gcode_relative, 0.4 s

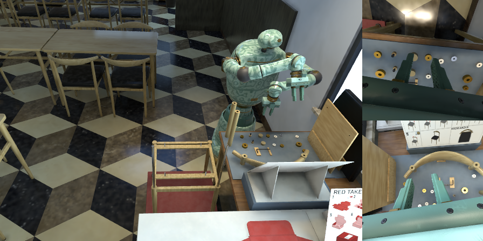R 616 -41 1172, 58 -1 -82, -1 -100 0, 35. L 426 -58 917, -1 0 -100, 31 95 0, 35. Base. Camera 1593 -1009 1976, -73 21 -65, 24 97 5

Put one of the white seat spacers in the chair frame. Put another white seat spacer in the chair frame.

M100 (base) -38.9 72.2 -5.0
